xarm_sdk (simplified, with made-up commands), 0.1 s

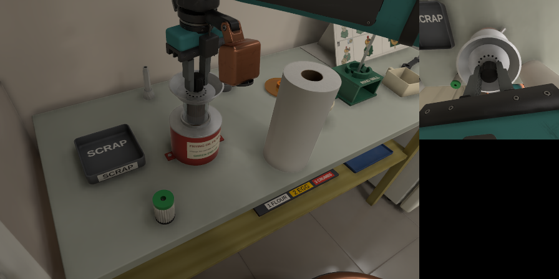R 486 466 200, 0 0 -100, 58 -81 0, 28. Camera -35 499 541, 71 -9 -70, -9 -100 5
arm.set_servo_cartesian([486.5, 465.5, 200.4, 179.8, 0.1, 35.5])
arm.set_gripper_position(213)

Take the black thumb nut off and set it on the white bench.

arm.set_servo_cartesian([485.6, 467.1, 212.9, 179.8, 0.1, 35.4])
arm.set_gripper_position(2)
